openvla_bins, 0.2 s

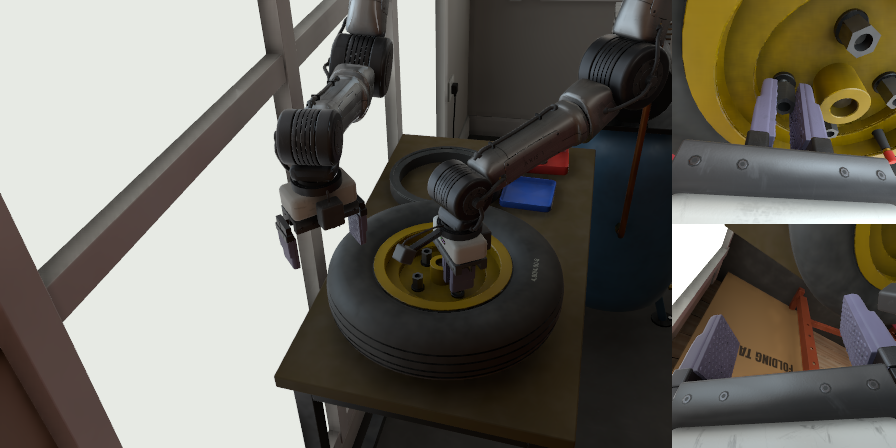R -16 28 939, 10 80 59, 90 -32 29, 94. L 201 89 1069, 10 80 59, -25 -55 80, 16. Camera 837, -10 -80 -59

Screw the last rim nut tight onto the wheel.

128 128 128 128 128 128 254 128 128 128 134 180 166 0
